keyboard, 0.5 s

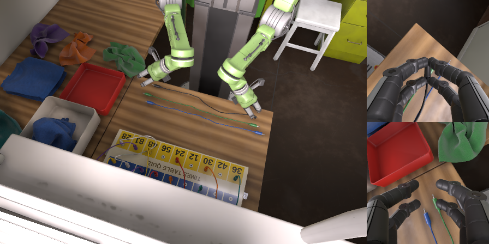R -146 830 668, -62 75 22, 60 28 75, 25, tips 18 -21 147, 18 21 146, -18 21 147, -18 -21 146. L 312 869 529, 52 84 -14, 28 -32 -91, 0, tips 18 6 147, 18 -6 148, -18 -9 147, -18 9 148. Base. Camera 942, 2 88 48, 100 -2 0

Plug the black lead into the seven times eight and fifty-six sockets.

R> d46 f21 w24 i19 q20 j12 L> a28 r9 s16 k11 q17 j21
